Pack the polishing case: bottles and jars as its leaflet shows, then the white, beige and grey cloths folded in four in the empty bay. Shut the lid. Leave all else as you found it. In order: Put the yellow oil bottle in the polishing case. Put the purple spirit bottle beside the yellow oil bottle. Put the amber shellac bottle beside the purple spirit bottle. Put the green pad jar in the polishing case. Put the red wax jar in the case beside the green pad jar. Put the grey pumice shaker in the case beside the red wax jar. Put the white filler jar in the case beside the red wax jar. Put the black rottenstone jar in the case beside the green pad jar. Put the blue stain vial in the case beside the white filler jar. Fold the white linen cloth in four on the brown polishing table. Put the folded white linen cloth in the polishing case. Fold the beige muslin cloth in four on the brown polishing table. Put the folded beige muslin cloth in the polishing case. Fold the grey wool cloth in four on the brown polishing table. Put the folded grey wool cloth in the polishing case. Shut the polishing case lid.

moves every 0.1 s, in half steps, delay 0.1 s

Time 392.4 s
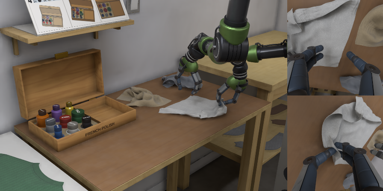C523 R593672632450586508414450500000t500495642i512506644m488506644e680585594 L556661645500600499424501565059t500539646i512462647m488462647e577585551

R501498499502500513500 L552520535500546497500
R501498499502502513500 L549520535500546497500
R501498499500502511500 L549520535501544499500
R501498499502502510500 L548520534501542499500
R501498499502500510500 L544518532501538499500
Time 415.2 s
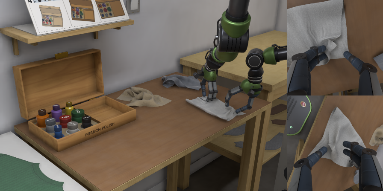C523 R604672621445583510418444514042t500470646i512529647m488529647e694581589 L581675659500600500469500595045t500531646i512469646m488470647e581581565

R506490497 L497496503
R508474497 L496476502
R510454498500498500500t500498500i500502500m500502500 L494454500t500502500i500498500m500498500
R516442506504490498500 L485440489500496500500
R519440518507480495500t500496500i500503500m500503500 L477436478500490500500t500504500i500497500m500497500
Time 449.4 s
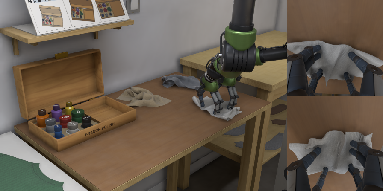C523 R597676641493599492558497419069t500457645i512544647m488543646e680585592 L579676627510599504442502581065t500541645i512458646m488458647e578587531

Ri500491499 Lt500494500i500507500m500507500
Rt500504500i500495500 Lt500498500i500504500m500504500
Rt500497501i500499500m500501500 Lt500503501i500499501m500499501
Rt500492501i500505500m500506500 Lt500509501i500494501m500494501
Rt500490501i500506500m500507500 Lt500510501i500493501m500492501
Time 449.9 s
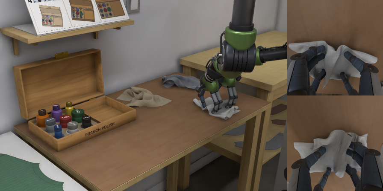C523 R597676641493599491558497419049t500468645i512535646m488534646e680585592 L579676627510599504442503581048t500532645i512467646m488467646e578587531

Rt500490500i500506500 Lt500509500i500493500m500494500
Rt500492500 Lt500506500i500495500
Rt500494500i500501500 Lt500504500i500496500
Li500499500
Rt500503500i500497500m500497500 Lt500496500i500503500m500503500
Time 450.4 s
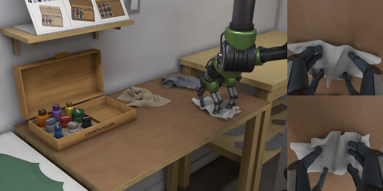C523 R597676641493599492558497419065t500458645i512540646m488540646e680585592 L579676627510599504442502581067t500543645i512459647m488459647e578587531

Rt500512500i500492500m500492500 Lt500485498i500512499m500511499
Rt500520497i500486498m500486498 Lt500475495i500519497m500519497
Rt500521496i500485498m500485498 Lt500474494i500521496m500520496
Rt500515497i500487498m500488498 Lt500484496m500515497
Rt500506500i500492500m500493500 Lt500495500i500508500m500507500
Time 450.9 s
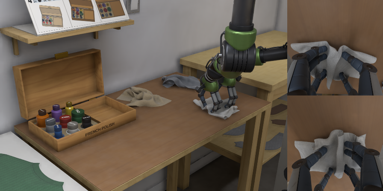C523 R597676641493599491558497419037t500475643i512529645m488528645e680585592 L579676627510599504442503581028t500521642i512475644m488476644e578587531

Lt500501502i500502501
Rt500496502i500501501m500501501 Lt500506503i500497502m500497502
Rt500490503i500507502m500507502 Lt500512503i500490502m500490502
Rt500487503i500511502m500511502 Lt500516503i500486502m500486502
Rt500488502i500511502m500509501 Lt500513502m500488501
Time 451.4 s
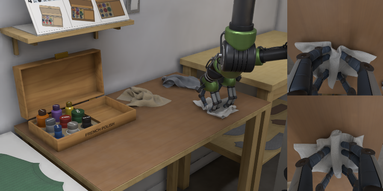C523 R597676641493599491558497419029t500477644i512523645m488524646e680585592 L579676627510599504442503581025t500521643i512479645m488479645e578587531

Rt500489501i500509501 Li500493501
Rt500491501 Li500496500
Rt500493501i500505500 Lt500502500i500497500
Rt500497500i500501500 Lt500501500i500499500
Rt500508499i500493499m500494499 Lt500494499i500505499m500505499
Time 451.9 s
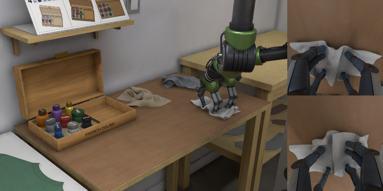C523 R597676641493599492558497419052t500464645i512535647m488533647e680585592 L579676627510599504442503581049t500534645i512467646m488467646e578587531

Rt500518496i500485497m500487497 Lt500486497i500511498m500510498
Rt500527492i500479495m500480495 Lt500480495i500516497m500515497
Rt500523492i500481495m500482495 Lt500482495i500515497m500515497
Rt500511497i500489498m500489498 Lt500490498i500510499m500510499
Rt500501502i500496501m500496501 Lt500498500i500504500m500504500
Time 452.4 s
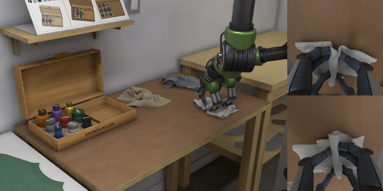C523 R597676641493599491558497419005t500491638i512514642m488513642e680585592 L579676627510599504442503581013t500513640i512483643m488483643e578587531

R500498497t500494504i500503502m500503502 L501498499t500504502i500499501m500499501
Rt500488505i500509503m500510503 Lt500510504i500493502m500493502
Rt500484505i500512503m500513503 Lt500513505i500490503m500490503
R501498499i500510503m500511503
Rt500491502i500507502 Li500495501
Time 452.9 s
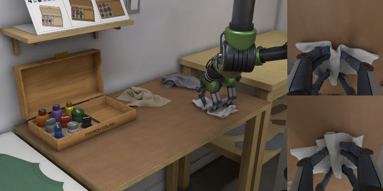C523 R597676640493599491558497419025t500479644i512521645m488521646e680585592 L579676627510599504442503581028t500523645i512478646m488478646e578587531

Rt500494501i500505501 Lt500503500
Ri500505501
Rt500502500i500499500m500497499 Lt500497500i500502500m500502500
Rt500510498i500492499m500492498 Lt500491498i500506499m500506499
Rt500518494i500485496m500486496 Lt500486496i500510497m500510497
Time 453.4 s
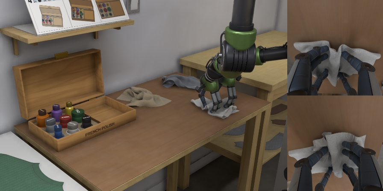C523 R597676640493599491558497419033t500474645i512525646m488524646e680585592 L579676627510599504442503581032t500525645i512476646m488476647e578587531

Rt500520492i500484495m500485495 L500498497t500486495i500511497m500511497
Rt500516494i500486496m500487496 Lt500488496i500510497m500510497
Rt500506499i500493499m500494499 Lt500495499i500505499m500505499
Rt500498503i500499501m500499501 L501498499t500500502i500501501m500501501
Rt500497503i500501501m500500501 Lt500503502
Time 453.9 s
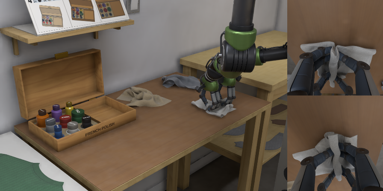C523 R597676640493599491558497419000t500493640i512509643m488509643e680585592 L579675627510599504442503581005t500510641i512487644m488487644e578587531

R500498500t500495503i500503502m500502502 Lt500503502i500499501m500499501
Rt500492504i500506503m500506503 Lt500501501i500501501m500501501
R501496499i500506503 L500498500t500496499i500504499m500504499
hold
Rt500501500i500499500m500499500 Lt500489496i500509497m500509497
R500498497t500509496i500492497m500492497 L500498497t500487494i500511496m500511496
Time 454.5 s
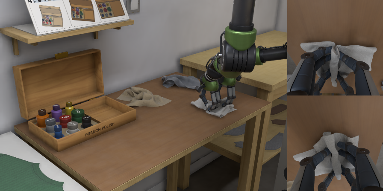C523 R597676641493599491558497419013t500485645i512514646m488515646e680585592 L579675628510599504442503581004t500510643i512488645m488489645e578587531

Rt500516493i500486495m500487495 Lt500489495
Rt500516493i500487495m500487495 Lt500492497i500507498m500508498
Rt500510496m500492497 Lt500494498i500506499m500506498
Rt500507498i500494498m500493498 Lt500495498i500505499m500505498
Rt500513494i500489496m500488496 Lt500489495i500510496m500510496
Rt500514493i500489495m500487495 Lt500487494i500511495m500511495
Rt500519489i500484492m500482492 Lt500480489i500517492m500517492
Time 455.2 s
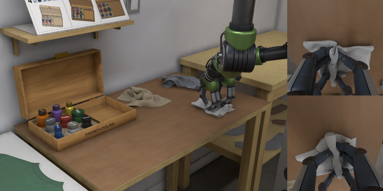C523 R597675640493599491558497419000t500493642i512507644m488508645e680585592 L579675627510599504442503581000t500507642i512491645m488491645e578587531

Rt500521488i500483491m500481491 Lt500479487i500518491m500518491
Lt500479487m500519491
Ri500482491
Li500518491
Rt500521487
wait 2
R499500501500498500500t500519490i500485493m500483492
R497502503t500508496i500494497m500493496
R496502504500496500500t500493502i500506501m500505501
R497502506500496500500t500490503i500510502m500508502
R496500507500496500500t500484504i500515502m500513502 Lt500481489
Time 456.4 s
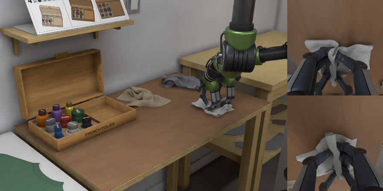C523 R596676641493599491559497420000t500492642i512507645m488509645e679585592 L579675627510599504442503581000t500505641i512492644m488493644e578587531

R495500506500496500500t500491502i500508501m500507501
R496502504500494500500t500489501i500510501m500507500
R494504503t500491501i500504500
R497504503500496500500t500488501i500505500m500506500
R496504504500496500500t500489501i500504500
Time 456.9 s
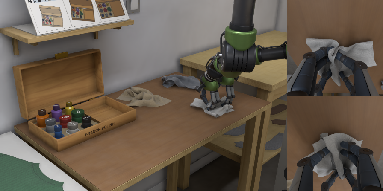C523 R595676642493599491562497422027t500478645i512522647m488521646e678586593 L579675627510599504442503581000t500505641i512492644m488493644e578587531

R496504504499496499500t500488500i500505500m500505500
R496504504499496499500t500489500i500505500m500505500
R496504504500494497500t500489500i500505500m500505500
R496504504t500489500i500506500m500506500
R496502504500496500500t500490501i500506500
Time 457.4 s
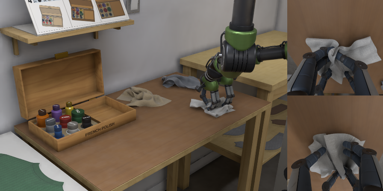C523 R594676643494599491565497424045t500467645i512528646m488528647e676586593 L579675627510599504442503581000t500505641i512492644m488493644e578587531

R496502504500496500500t500490501i500508500m500506500
R496502504499496499500i500508500m500504500
R494504503499496499500t500492500m500505500
R494504503499496499500i500502500m500504500
R494504503500496500500t500493500i500503500m500505500
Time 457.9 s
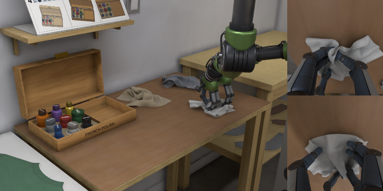C523 R593676645494599490567497426062t500457645i512538646m488535647e675586594 L579675627510599504442503581000t500505641i512492644m488493644e578587531

R494502503499494499500m500504500
R494502503t500492500i500505500m500505500
R496502504500496497500m500504500
R496502504501496499500t500493500i500505500m500506500
R494502503500496500500
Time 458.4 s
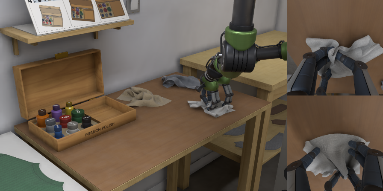C523 R592676645494599490570497428074t500452645i512542646m488542647e673586595 L579675627510599504442503581000t500505641i512492644m488493644e578587531

R494502503500496500500m500503500
R494502503t500497500
R499502501499498499500
Rt500502500i500497500m500498500
Rt500507500i500495500m500495500
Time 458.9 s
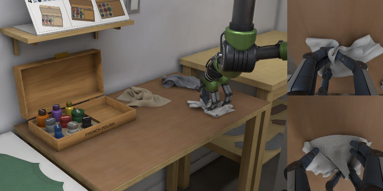C523 R591676646495599491572497430079t500450645i512546646m488546647e672587595 L579675627510599504442503581000t500505641i512492644m488493644e578587531

Rt500510500i500492500m500493500
R501502499m500494500
Rt500505500i500495500m500495500
Rt500504500i500496500m500496500 L501500499
hold
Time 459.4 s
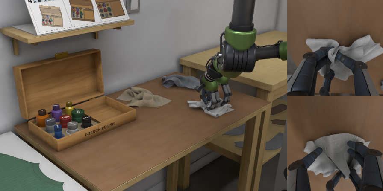C523 R590676647494599490572497430063t500459645i512538646m488539647e672587595 L579675627510599504442503581000t500505641i512492644m488493644e578587531

Rm500498500
Ri500498500m500498500
hold
R503500497 Lt500485492i500514494m500513493
R503498497 Lt500488495i500511496m500510496
R503494497i500499500 Lt500490495i500510496m500509496
R503490497 L501498499t500497499i500504499m500503498
R501488499i500499500m500499500 Lt500509503i500495501m500494501
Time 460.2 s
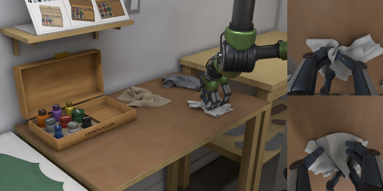C523 R591675646495599490572496430056t500462645i512534647m488535647e672587595 L579675627510599504442503581000t500505641i512492644m488493645e578587531

R500488497t500494500i500508500m500508500 Lt500513504i500491502m500490502
R500488497t500491500i500512500m500511500 Lt500516504i500488502m500488502
R500488497 L501498499m500491501
R501488499 L501496499t500507500i500493500m500493500
R501488499 Lt500505500i500495500m500495500
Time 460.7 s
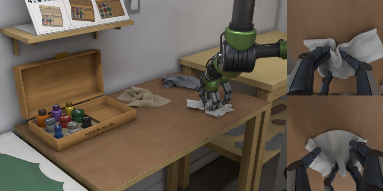C523 R590673646495599490572496430074t500454645i512545647m488545647e673587595 L579675627510599504442503581024t500521646i512480647m488480647e578587531

R501488499 Lt500506500i500494500m500494500
R501488499 Li500495500m500495500
R501486499 L500498497t500506500i500493500m500494500
R501486499 Li500495500
R501488499 L500496500t500506500i500494500m500494500
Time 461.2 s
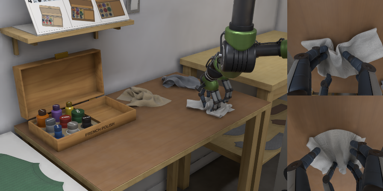C523 R591671646495599490572496430076t500453645i512546647m488546647e674586594 L579674627510599504442503581040t500529646i512472646m488472647e578587531

R501488499 L500496500
R506484497500506500500t500503500i500499500m500499500 L500488500i500497500
R518474495501520501500t500511500i500492500m500492500 L498470496
R532464495503534500500t500506500i500495500m500495500 L497452494m500499500
R542460493503542500500t500504500i500495500m500495500 L491440495
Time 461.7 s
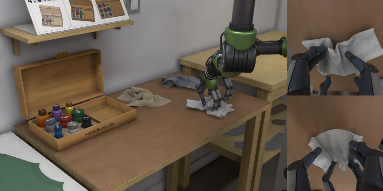C523 R592667646494599490567497426066t500459645i512542647m488542647e675586593 L578672627510599504442503581049t500534646i512467646m488468647e578587530

R541460497501546501500t500505500i500496500m500496500 L484440499t500501500i500499500m500499500
R540466499499546504500t500512499i500491499m500492499 L475448504499500501500m500499500
R535472500496546504500t500499500i500499500m500499500 L468456511499500504500t500502500i500498500m500498500
R534478502493546505500 L461466516497500506500
R534480502493544505500 L457470517497500506500t500502500i500498500m500498500
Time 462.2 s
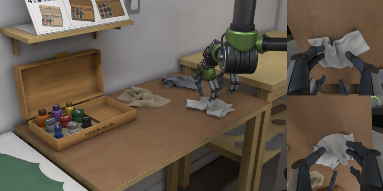C523 R600660646489599492540497408054t500465645i512536646m488536646e683584588 L574661628509600503442502581052t500535646i512466646m488466647e578587527

R534482502493544505500t500498500 L457472517497500506500
R534482502493544505500 L455474516497500506500t500502500i500498500m500498500
R535482500492546503500 L455474516499502507500
R535480500492546503500 L455474516499502507500t500502500i500498500m500498500
R535482500492544503500 L455474516497500506500
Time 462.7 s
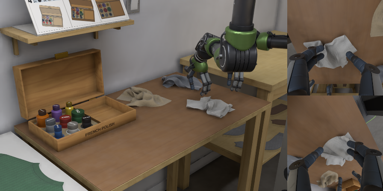C523 R607656646483598491508492401060t500461645i512538647m488538647e686583585 L564655632504600502442501582056t500537646i512464646m488464647e578587531

R535482500493544505500 L457474517497500506500t500502500i500498500m500498500
R534482502493544505500 L457474517497500506500
R530484500494538503500 L462478514
R520490499496524502500 L476484508499500504500
hold
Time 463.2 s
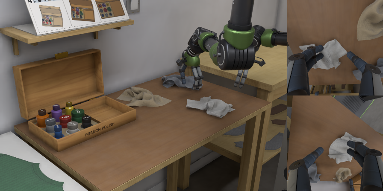C523 R614653647477597492478487403060t500461645i512538647m488538647e688581581 L555650636501600500442501582060t500539646i512462646m488462646e578587536

hold
hold
R493506490503484497500m500499500 L504504504500496500500
R488516483505470494500t500505500i500496500m500496500 L508508512500492500500
R484522477507460493500t500503500i500497500m500497500 L512510519501490501500t500495500i500504500m500504500
R485524475510456493500t500507499i500494499m500494499 L515512522501488501500t500497500i500503500m500503500
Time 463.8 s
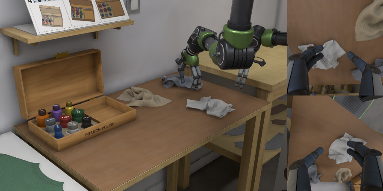C523 R614653646479597491482488402059t500462645i512538647m488537647e689581581 L555650637500600500441500581060t500539646i512462646m488462646e577587538

R482524475510456493500t500502500i500497500m500498500 L515512525501486501500t500494499i500504500m500504500
R483524474510454493500t500506499i500495499m500495499 L516512523500486500500t500488498i500510499m500510499
R481524474510456493500t500501501i500498501m500499501 L516512523500486500500t500497500i500502500m500502500
R483524474510456493500t500505500i500496500m500496500 L515512525500486500500t500494499i500505499m500506499
R483524474508456491500t500500501i500499501m500499501 L515512522500486500500t500504501i500498501m500498501
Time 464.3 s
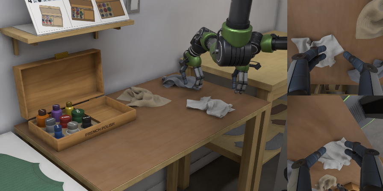C523 R610659641488599493513494401046t500469645i512531646m488531646e691581585 L558653642500600500434500575042t500529644i512470646m488470646e577586544

R483524474508456491500t500505499i500496499m500495499 L515512525501486499500t500502501i500500501m500500501
R483524474508454491500t500500501i500499500m500499500 L515512522501486499500
R483526474510454493500t500505499i500496499m500496499 L515512525500486500500t500499500m500501500
R485526475510456493500t500500501i500498500m500499500 L515512522500486500500t500499500i500501500
R486530476508458494500t500505499i500497500m500496500 L516512523500486500500
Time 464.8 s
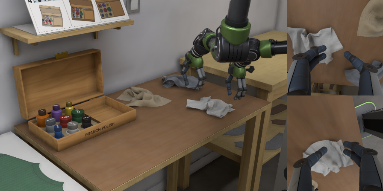C523 R607664636496600496545498410040t500472645i512528646m488528646e692582589 L561656647500600500426500567044t500531646i512470647m488470647e578585551

R488538481505470494500t500499501i500500501m500500501 L515512522500486500500t500496499i500504499m500504499
R492544485503482497500t500499500 L514512524500486500500t500498500i500503500m500503500
R495542490m500501500 L514512521500488500500t500494499i500505499m500505499
R498536496 L512510519501490501500t500500501i500501500m500500501
R500522497 L509506511m500499500
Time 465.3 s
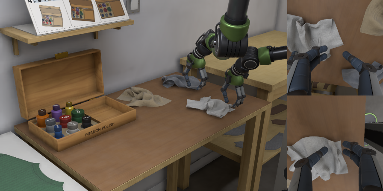C523 R604672633500600500562500421037t500473645i512527647m488527647e690583592 L564659653500600500420500560037t500527645i512473646m488473646e578583558

R500510497 L505502507500496500500m500499500
L501500499t500501500
hold
L500498497
Ri500499500
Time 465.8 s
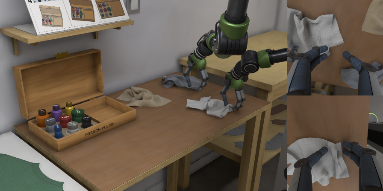C523 R604675633500600500562500421038t500472645i512527647m488527647e689583592 L565660654500600499418500557038t500528646i512474646m488473646e579582561

Rt500504499i500496499m500496499
Rt500502500i500498500m500498500
Rt500506499i500495499m500495499
Rt500502500i500497500m500498500
Rt500504499i500496499m500497499
Rt500510497i500491498m500492498
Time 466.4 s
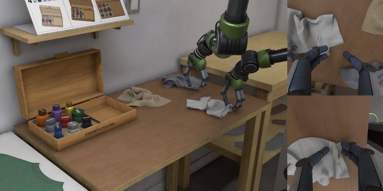C523 R604675633500600500562500421029t500477645i512522646m488523646e689583592 L565660655500600499418500557038t500528646i512474646m488473646e579582561

Rt500501500i500499500m500499500
Rt500505499i500495499m500496499
Rt500497502i500501501m500502501
Rt500504499i500496499m500496500
Rt500498501i500501501m500502501
Rt500508498i500494499m500494499
Rt500499502i500501501m500500501
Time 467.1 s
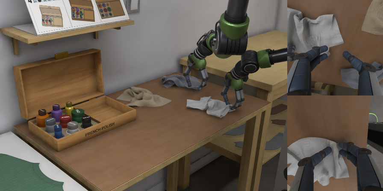C523 R604675633500600500562500421018t500482644i512517646m488518646e689583592 L565660655500600499418500557038t500528646i512474646m488473646e579582561

Rt500504499i500497499m500496499
Rt500496502i500503501m500501501
Rt500499501i500500501m500499501
Rt500503499i500498500m500498500
Rt500513495i500490497m500491497
Rt500499500i500501500m500501500
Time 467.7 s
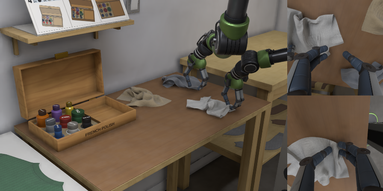C523 R604675633500600500562500421012t500486644i512514646m488515646e689583592 L565660655500600499418500557038t500528646i512474646m488473646e579582561

Rt500501500i500498500m500498500
Rt500504499i500496499m500495499
Rt500509497i500493498m500492498
Rt500514493i500489495m500488495
Rt500514493i500489495m500488495
